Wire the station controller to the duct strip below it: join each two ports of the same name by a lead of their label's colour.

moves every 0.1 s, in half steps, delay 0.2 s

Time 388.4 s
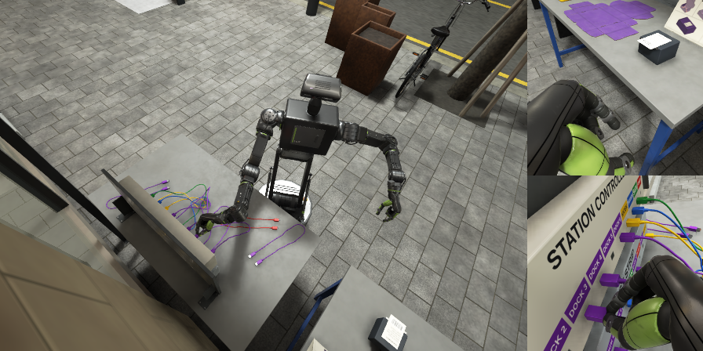C556 R448777352451566443424500565000t515543623i516556625m506544566r490542559l478540554e504770433 L679784384449580467446500584018t515476624i515430625m507457574r490459566l479461559e707761493

R496500501t500490501i499504499m500500502r499500503l501498503
R497500503t500482501i499512500m500500507r500499504l500499503
R499496504t500481501i499514500l501498503
R514480521i499516502m500500505r500500502l500499503e495514512
R531466543t500495501i499508501r500500502
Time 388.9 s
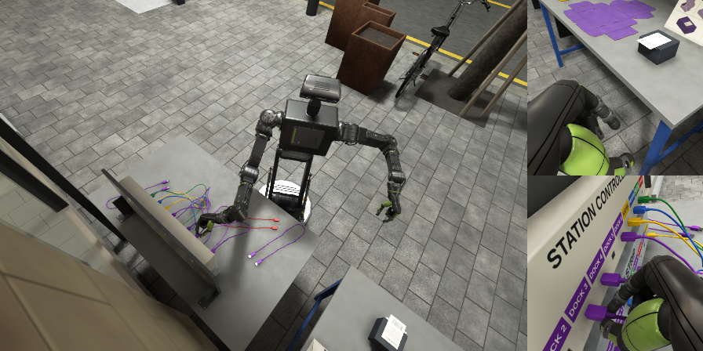C556 R448777352452566442423500564011t515528624i516565625m506544572r490541562l479539556e504772434 L678784383450580467446500584018t515476624i515430625m507457574r490459566l479461559e707761493

R549460565t500499500i500501500m500500502r500500502
R559464579m500500501r500500502l500500501
R565474584r500500502l500500501
R565482584i500499500
R558488575r500499501l500501501
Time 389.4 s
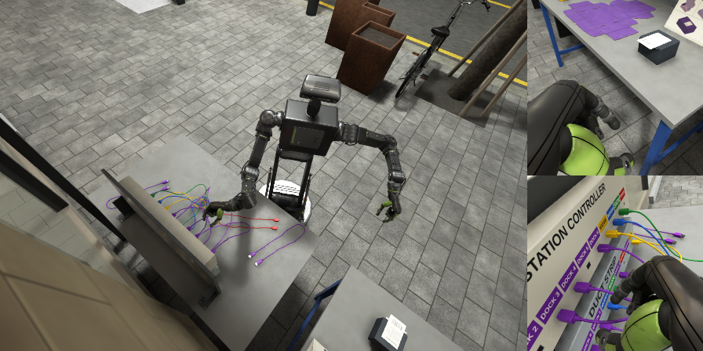C556 R461769368452565441423500564019t515524624i515571625m506544574r490541564l478538559e505783442 L678784383449580467446500584018t515476624i515430625m507457574r490459566l479461559e707761494

R549492565r500499501e523530525
R528496540e522518513
hold
hold
hold
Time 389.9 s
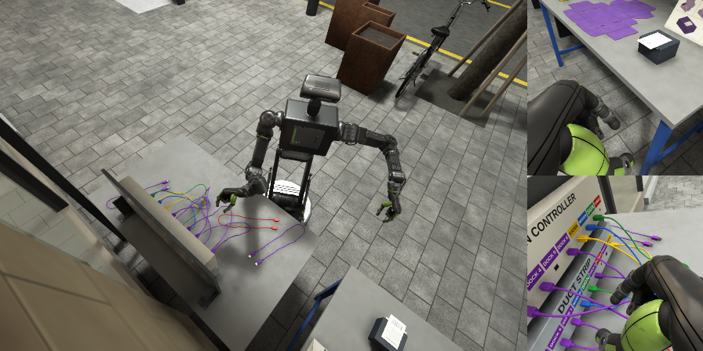C556 R471767381452565442423500564019t515524624i515571625m506544574r490540566l478539560e510789447 L678784383450580467446500584018t515476624i515430625m507457574r490459566l479461559e707761493

hold
B499495500
B498486500
B496475500
B495465499
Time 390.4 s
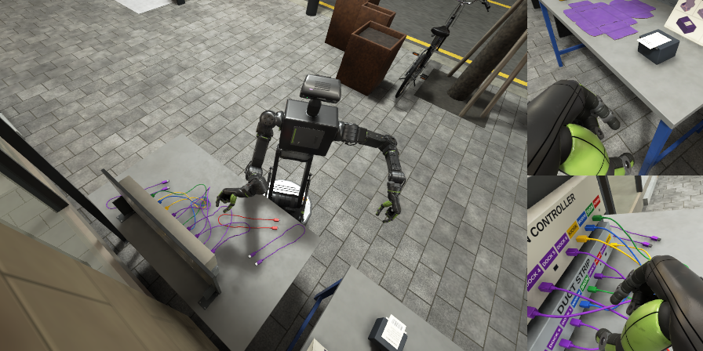C556 R470767381452565442423500564019t515524624i515571625m506544574r490540566l478539560e507789448 L677785383449580467446500584018t515476624i515430625m507457574r490459566l479461559e705761494

B493457499
B492449499
B491443500
B490438499
R501498502 B489434499
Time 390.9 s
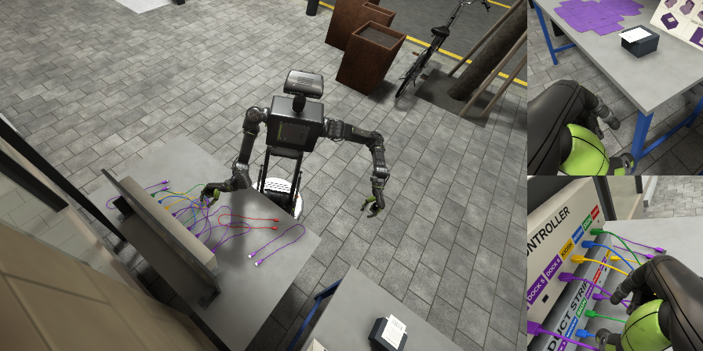C556 R445767390452566442423500564019t515523624i515571625m506544574r490540566l478539560e484789456 L652784391449580467446500584018t515476624i515430625m507457574r490459566l479461559e681761501

B489432499
B489432500
B489432499
B490436499
B491440499
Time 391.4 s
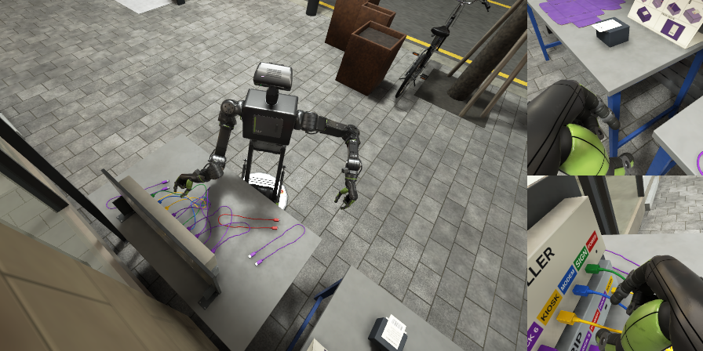C556 R414767400452566442423500564019t515523624i515571625m506544574r490540566l478539560e456789465 L621784401449580467446500584018t515476624i515430625m507457574r490459566l479461559e654761510

B491446499
B492452499
B494460500
B495469500
B496479500
